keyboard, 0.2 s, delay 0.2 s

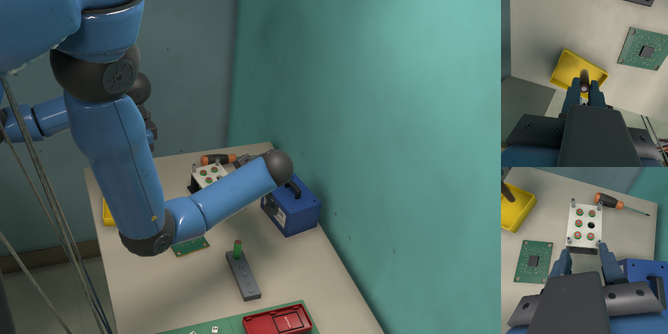R 41 936 1104, -35 70 62, 73 -21 65, 47. L -193 944 1138, 1 100 0, 49 0 -87, 17. Base. Camera 1076, 5 63 78, 100 -9 0

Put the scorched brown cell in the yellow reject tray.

R> d8 f6 s29 k4 q12 l11 x7 L> a4 f20 s1 x17
